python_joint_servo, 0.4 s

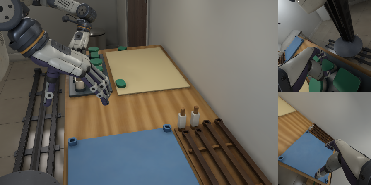R joints 54 116 -37 131 -81 61 -154, 371 -414 273, 0 0 -100, 100 0 0, 96, tips 15 -12 123, 21 106 124, 4 106 125, -13 107 122, -28 104 102. L joints 80 71 -92 116 119 -73 -83, 368 243 64, 1 0 -100, 50 87 0, 41, tips 15 -19 124, 24 -75 125, 5 -75 125, -10 -43 56, -22 -42 51. Torso joints 616. Base. Camera 397 -931 582, 18 84 -51, 98 -21 -1
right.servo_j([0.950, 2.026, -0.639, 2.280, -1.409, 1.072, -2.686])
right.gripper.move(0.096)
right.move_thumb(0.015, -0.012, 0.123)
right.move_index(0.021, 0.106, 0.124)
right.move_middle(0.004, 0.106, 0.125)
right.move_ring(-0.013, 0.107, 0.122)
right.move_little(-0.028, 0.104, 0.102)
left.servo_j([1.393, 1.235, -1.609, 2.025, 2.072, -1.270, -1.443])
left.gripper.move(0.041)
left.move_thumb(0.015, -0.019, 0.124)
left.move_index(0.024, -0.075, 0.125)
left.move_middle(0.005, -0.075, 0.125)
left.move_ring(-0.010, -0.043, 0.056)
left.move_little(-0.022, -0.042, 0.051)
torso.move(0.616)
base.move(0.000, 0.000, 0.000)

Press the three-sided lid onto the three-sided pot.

right.servo_j([0.951, 2.027, -0.640, 2.280, -1.408, 1.071, -2.687])
left.servo_j([1.389, 1.235, -1.613, 2.025, 2.066, -1.267, -1.443])
left.gripper.move(0.056)
left.move_thumb(0.015, -0.010, 0.124)
left.move_index(0.023, -0.084, 0.125)
left.move_middle(0.006, -0.084, 0.125)
left.move_ring(-0.010, -0.041, 0.060)
left.move_little(-0.021, -0.040, 0.055)
